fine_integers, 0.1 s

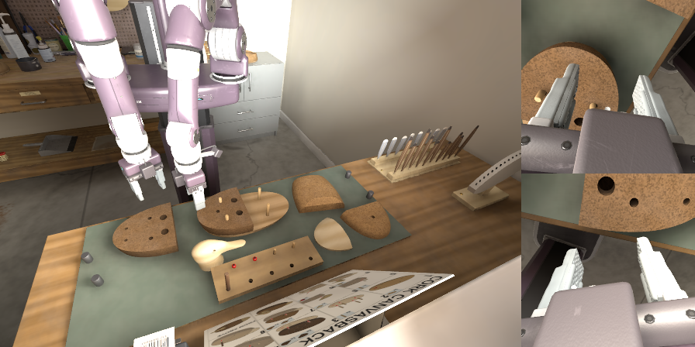R 335 -87 124, 0 0 -100, 56 -83 0, 60. L 380 44 112, -2 0 -100, -94 -34 2, 60. Base. Camera 900 115 644, -74 18 -65, 20 98 4
33474,-8661,12445,29997,9232,-8,6000,37956,4388,11224,25563,-17977,-229,6006,0,0,0

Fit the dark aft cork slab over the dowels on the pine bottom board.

32603,-9957,12471,30573,7118,-25,6000,39117,3323,11346,23986,-20033,-126,6006,-11,8,1
